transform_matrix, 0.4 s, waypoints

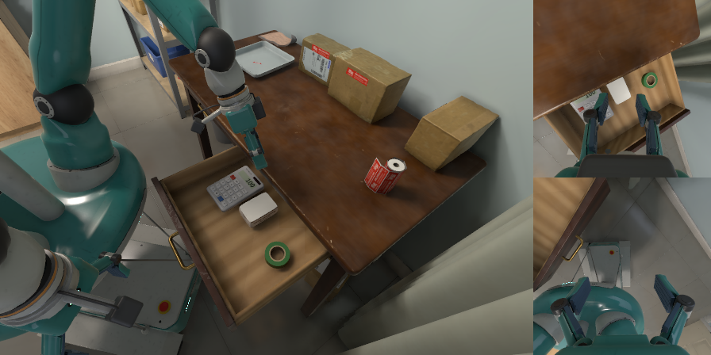R 361 -178 214, 0 0 -100, 0 -100 0, 96. L 517 180 193, 37 -16 -92, 29 -92 27, 45. Camera 597 -205 620, -10 60 -79, 98 18 2
right matrix: 1.000 0.001 0.000 0.361 0.001 -1.000 0.001 -0.178 0.000 -0.001 -1.000 0.214; gripper: 0.096
left matrix: 0.884 0.291 0.365 0.517 0.367 -0.917 -0.158 0.180 0.289 0.273 -0.918 0.193; gripper: 0.045

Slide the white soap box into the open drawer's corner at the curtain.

right matrix: 1.000 0.001 -0.001 0.361 0.001 -1.000 0.000 -0.178 -0.001 0.000 -1.000 0.214
left matrix: 0.699 0.495 0.516 0.513 0.696 -0.637 -0.333 0.142 0.164 0.591 -0.790 0.116
